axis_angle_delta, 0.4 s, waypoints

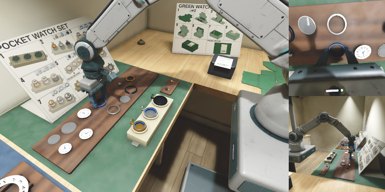R 665 80 26, 0 1 -100, 5 100 1, 49. Base. Camera 300 467 468, 31 -71 -64, -91 -41 2

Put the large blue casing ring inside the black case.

position: -0.7 -0.2 4.2; gripper: 4.6
base: 0.0 0.0 0.0
